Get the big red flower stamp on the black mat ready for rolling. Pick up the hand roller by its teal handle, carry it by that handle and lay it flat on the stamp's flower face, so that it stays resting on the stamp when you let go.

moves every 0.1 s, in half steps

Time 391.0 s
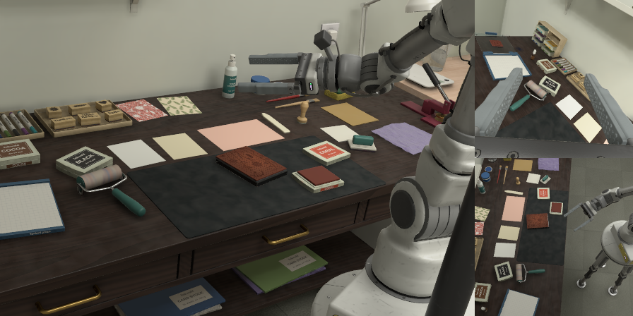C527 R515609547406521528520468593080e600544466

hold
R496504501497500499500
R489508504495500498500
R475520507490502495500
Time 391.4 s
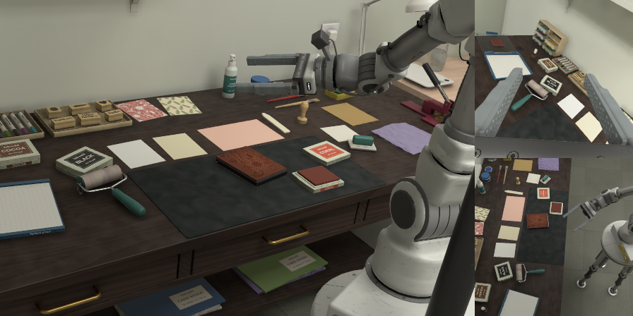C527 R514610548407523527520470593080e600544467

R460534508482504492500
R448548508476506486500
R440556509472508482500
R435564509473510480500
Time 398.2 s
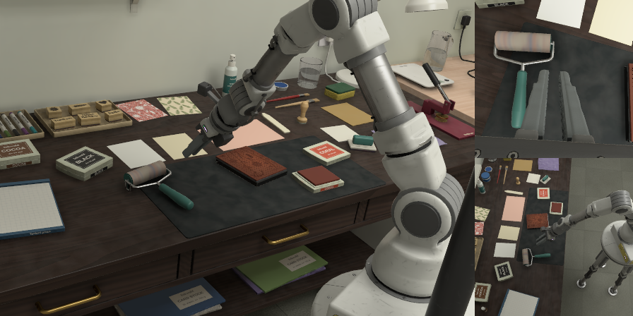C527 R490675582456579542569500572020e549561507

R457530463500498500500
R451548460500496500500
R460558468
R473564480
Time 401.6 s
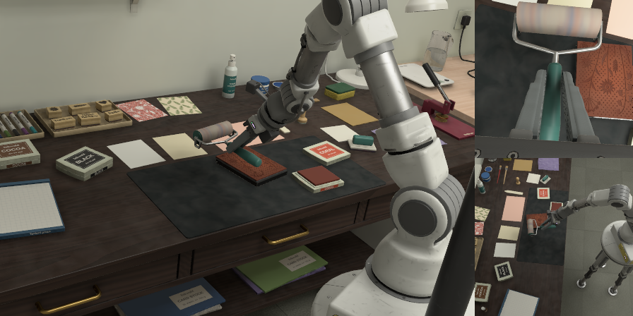C527 R519675596455578543570501571020e554560513

R593514556
R588520553501502502500
R571526544e500528547
R555530533
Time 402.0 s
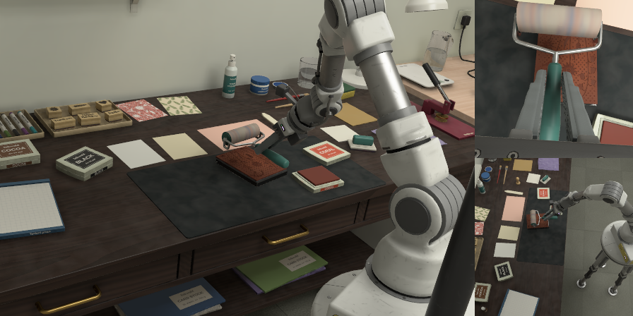C527 R536680606455578543571502570020e557564522

R533524520
R520518514
R508508505
hold
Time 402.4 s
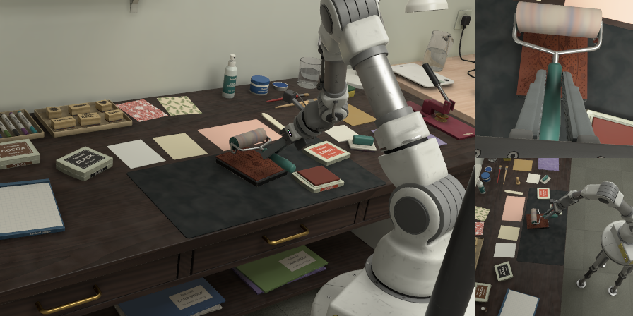C527 R540683608455578544571502570020e556568527

hold
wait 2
R495500504
R489504510
R480512520
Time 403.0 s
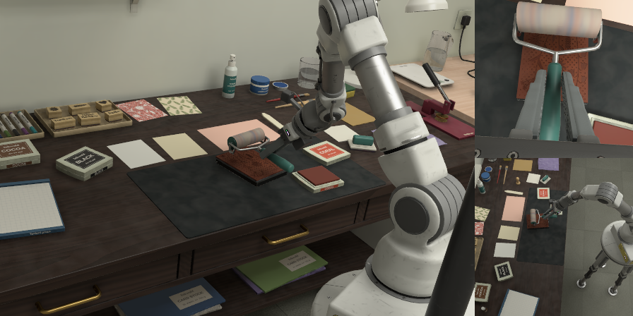C527 R538684610455578544571502570020e556568528

R477518523501498502500
R478524521
R485526516501498502500
R493526509
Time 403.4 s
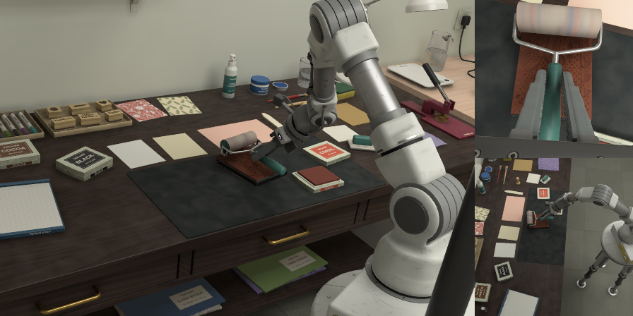C527 R534689614454578543570502571020e553574532

R498522505
R498514501
R500508500
hold
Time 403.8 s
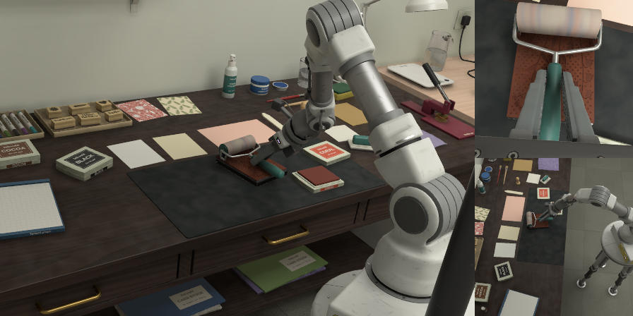C527 R534691614454577543570502571020e552576534

hold
R500504500500500500517
hold
hold
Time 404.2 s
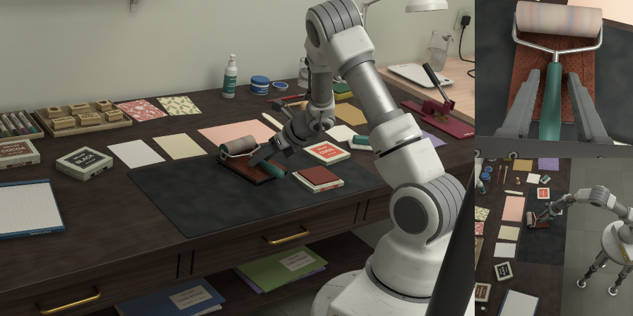C527 R534692614454577543570502571037e552576534

hold
R500498500
R501490497
R503478497500500500510
R508460493
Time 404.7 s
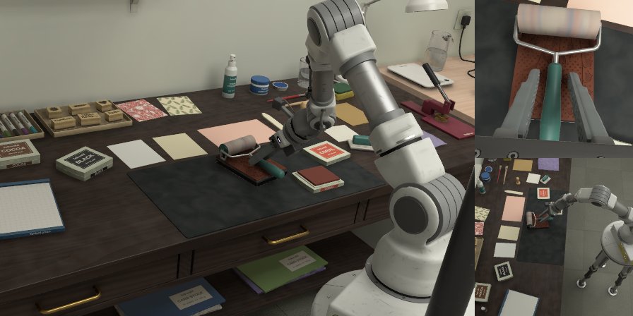C527 R534690614453577543570502571042e553575533

R513442489499500498539
R522424479
R529416475500500500500
R532424471e536446448
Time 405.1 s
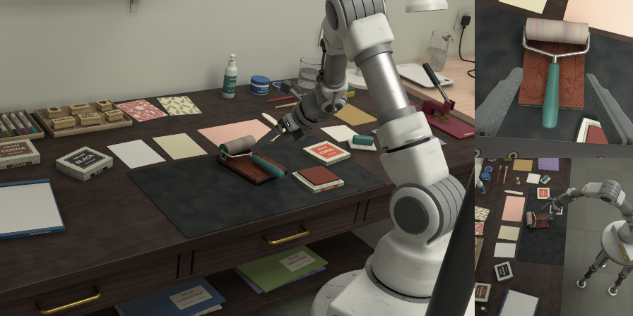C527 R538676610454577543570502571080e559564525

R531436474
R520456480
R515474488
R507488495
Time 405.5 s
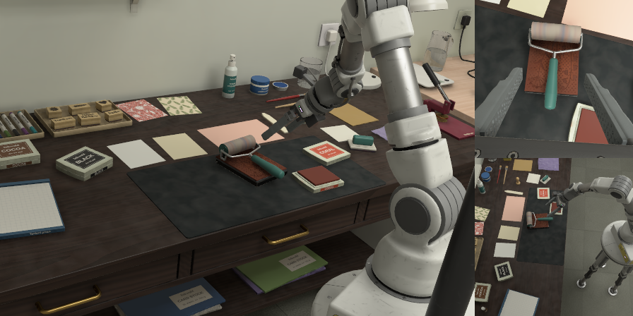C527 R543666606454577543570502571080e564557517

hold
R500500500
hold
hold
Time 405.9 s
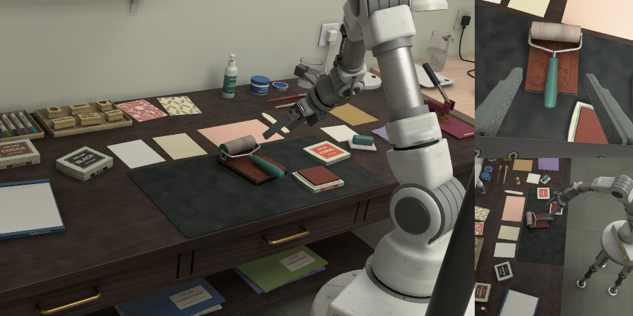C527 R543666606454577543570502571080e565557517

hold
hold
hold
hold
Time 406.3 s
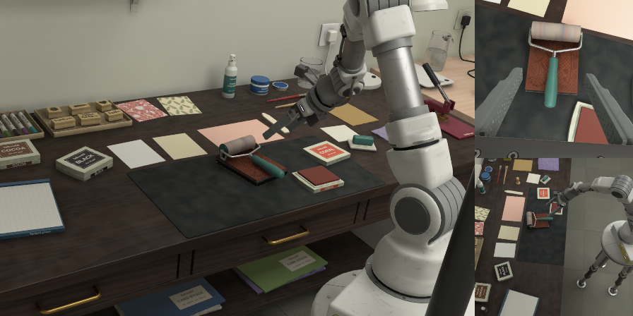C527 R543666605454577543570502571080e565557517

hold
